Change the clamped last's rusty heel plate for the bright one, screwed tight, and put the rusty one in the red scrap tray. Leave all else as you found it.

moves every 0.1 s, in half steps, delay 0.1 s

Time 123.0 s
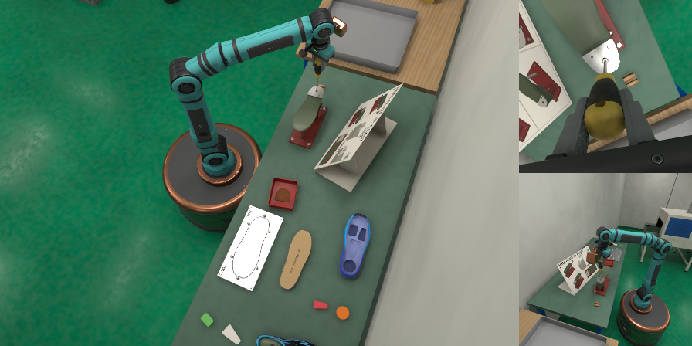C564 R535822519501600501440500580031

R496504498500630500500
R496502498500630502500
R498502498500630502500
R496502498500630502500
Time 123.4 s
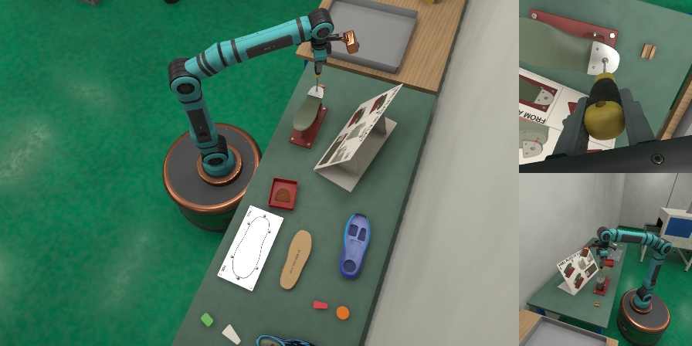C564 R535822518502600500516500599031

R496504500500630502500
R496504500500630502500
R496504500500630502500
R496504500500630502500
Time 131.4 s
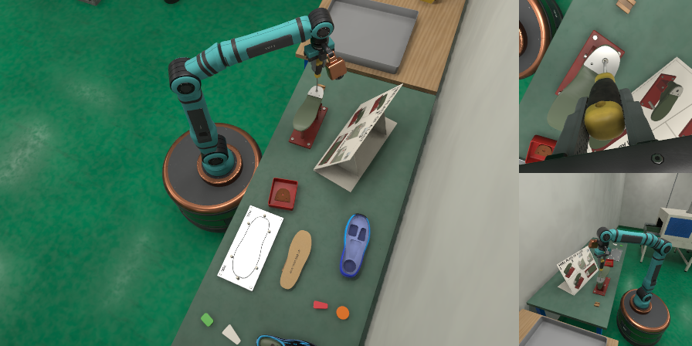C564 R534822518501600499598499521031

R496504502500584502500
R496504500500560502500
R496504500502548502500
R498504500502544502500
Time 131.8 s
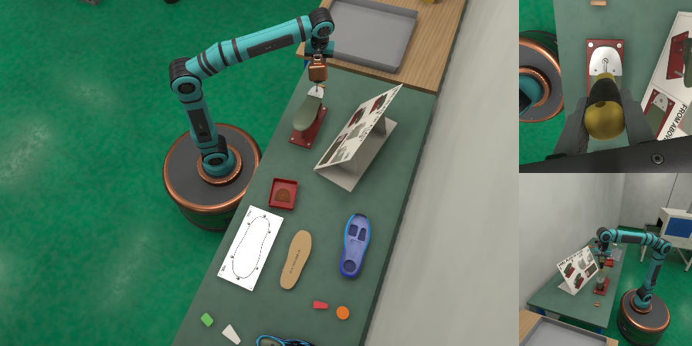C564 R534822518500600498597500477031

R498504500500544502500
R498504502500544502500
R496504502500546500500
R496504500500546500500
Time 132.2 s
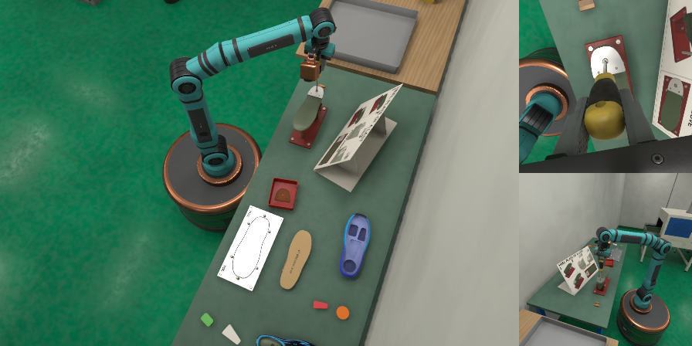C564 R534822518499600498588500452031

R496504500500546500500
R498504500502546500500
R498504500500546502500
R498504500500544500500
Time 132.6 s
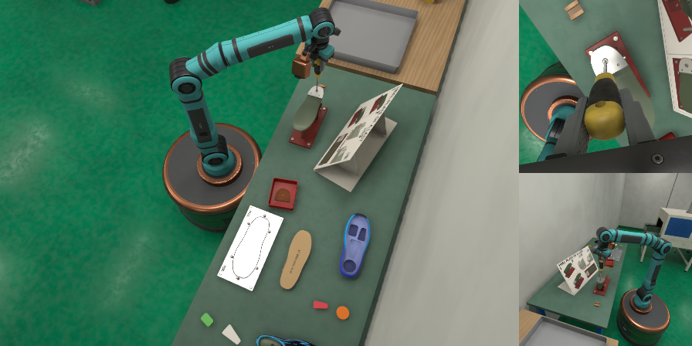C564 R534822519499600499571500430031

R498504502500540500500
R496504500500534500500
R498504500500530500500
R498504500502528500500
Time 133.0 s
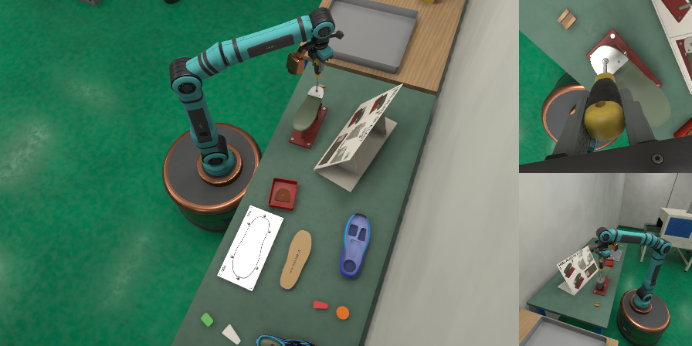C564 R534822519499600499554500416031

R498504500500528500500
R498504500500526500500
R498498500500520500500
R498490500
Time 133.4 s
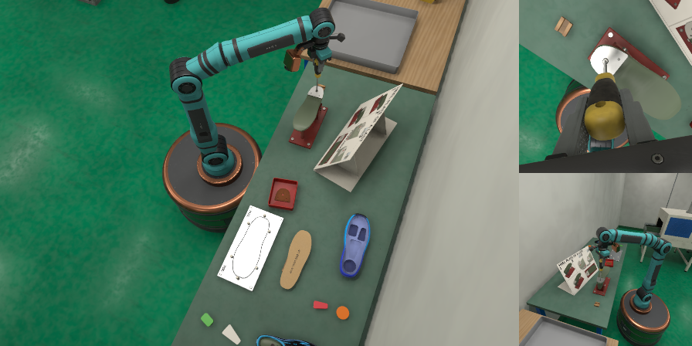C564 R534822519499600499541500409031

R498488500500486500500
R496488500500456500500
R496492498502420500500
R498496498502392500500
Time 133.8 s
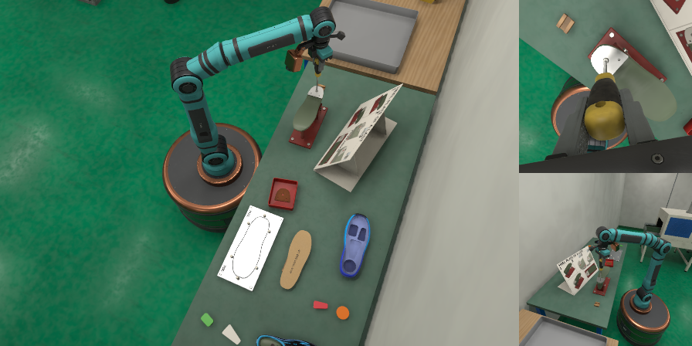C564 R534821519498600499560500420031

R498496496500376498500
R498496498500372498500
R498496498500370498500
R500496498500372498500
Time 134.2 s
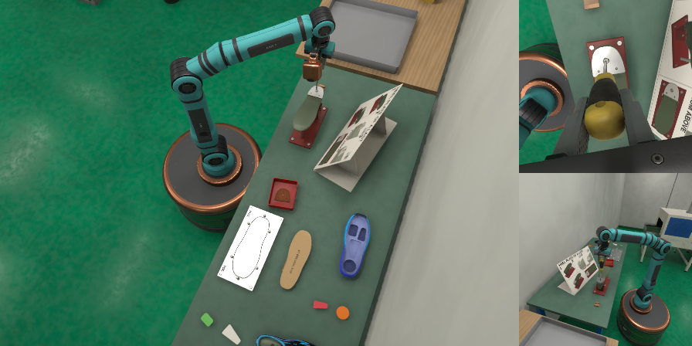C564 R534821519499600499599501486031

R500498498500372498500
R500498498500372498500
R498498500500370498500
R498496500502372500500
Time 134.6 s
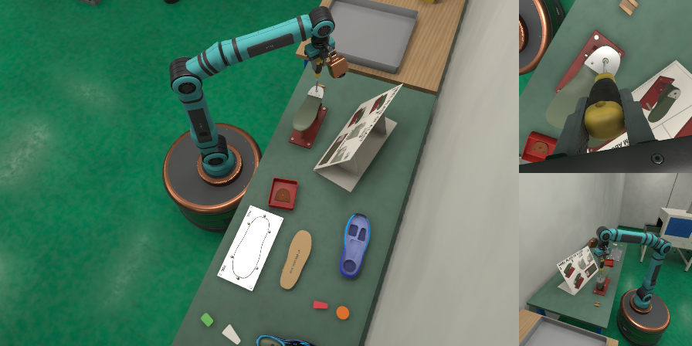C564 R535821518501600499579500561031

R498496500502372500500
R500496498502372500500
R498498500500372498500
R498498500500372498500
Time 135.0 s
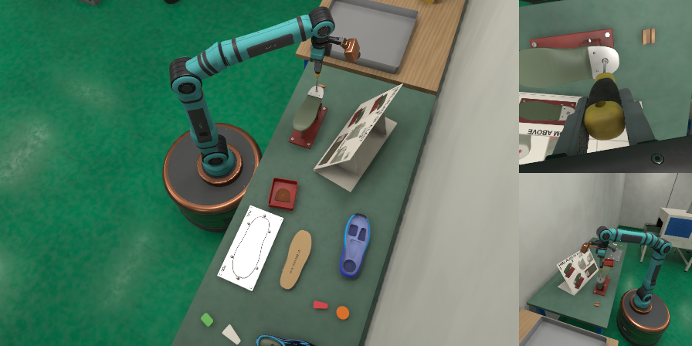C564 R535821519501600500511500599031

R496498500502372500500
R498496500502372500500
R498496500502370500500
R498496500500370500500
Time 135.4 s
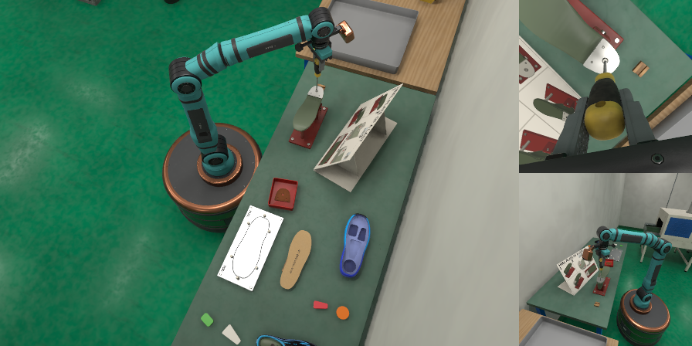C564 R535821519502600501437500577031

R496498500500368500500
R496498500500368502500
R496498500500366502500
R496496500500370500500
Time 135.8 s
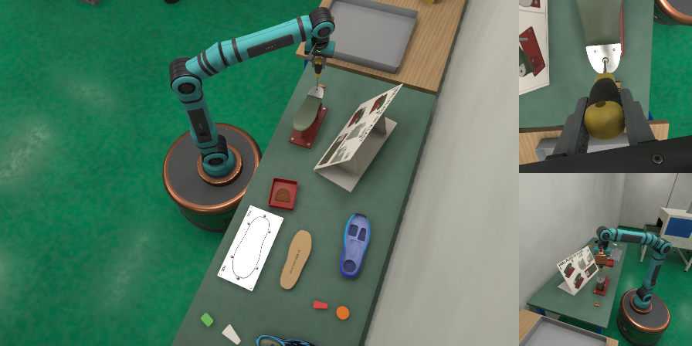C564 R535821519500600502400500506031

R496496498500386500500
R496498498500408500500
R496506498500444500500
R498514498500474500500
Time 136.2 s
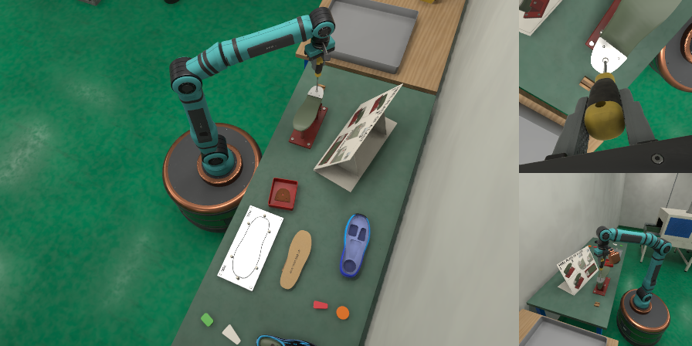C564 R534821519499600501414500448031

hold
R498506500
R498506500
hold
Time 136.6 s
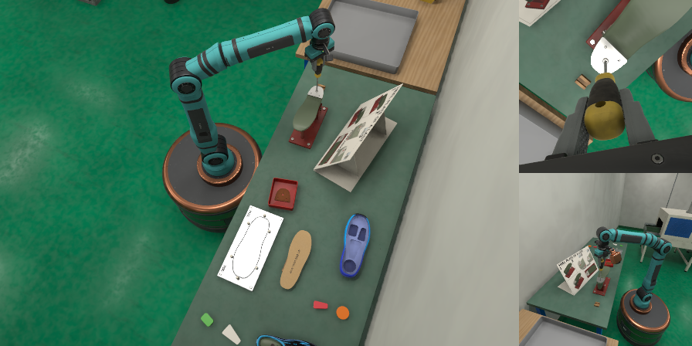C564 R534822519500600501416500446031

hold
R498506500500528502500
R500504500500558502500
R500504500500592502500
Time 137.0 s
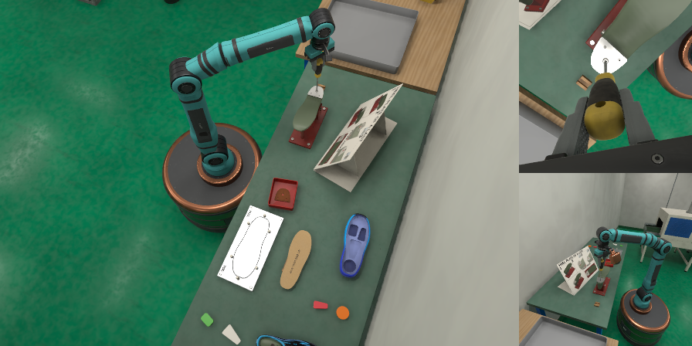C564 R535822519499600501409500458031

R498502498500616500500
R498502498500630500500
R498502498500636500500
R498502498500634500500
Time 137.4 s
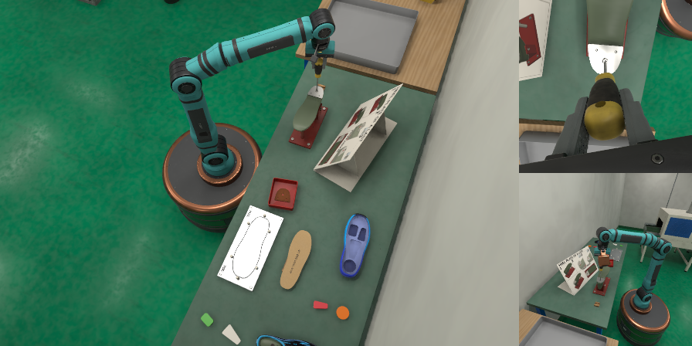C564 R535822519500600502405500531031

R498502498500632500500
R496502498500632500500
R496502498500632500500
R496502498500630502500
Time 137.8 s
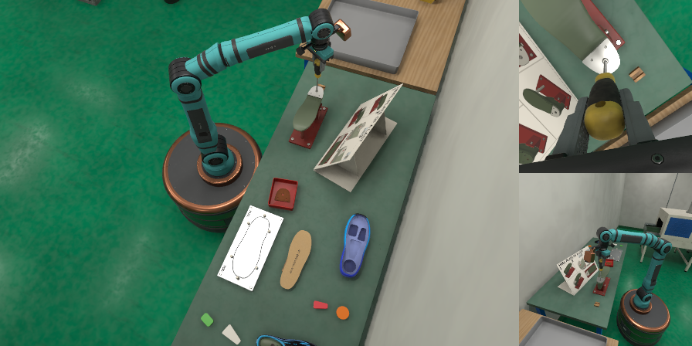C564 R535822519502600501457500590031

R496502498500630502500
R496502498500630502500
R496502498500630502500
R496502498500630502500
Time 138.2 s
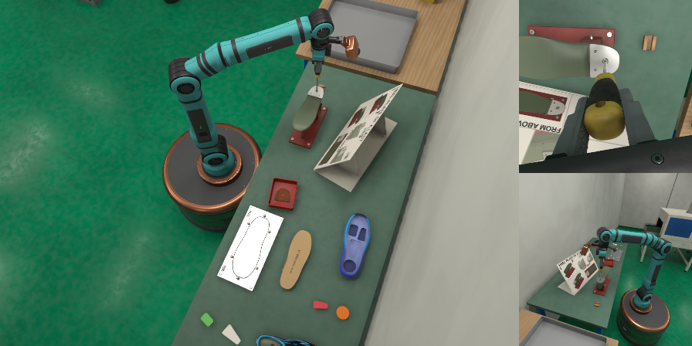C564 R535822518502600500535500594031

R496502500500630502500
R496502500500632502500
R496502500500632502500
R496502500500630502500
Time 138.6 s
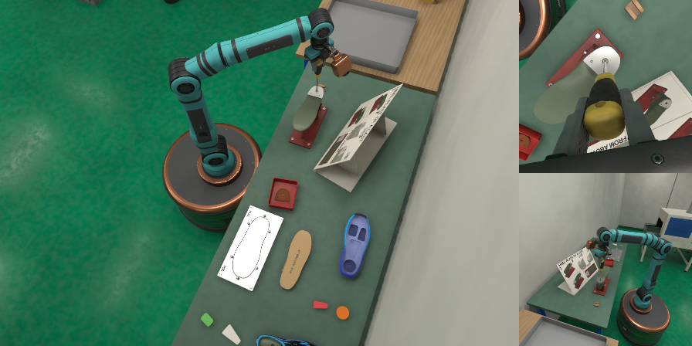C564 R534822518501600499592499540031

R496502502500612502500
R496502502500584502500
R498502500500560502500
R498502500500548502500
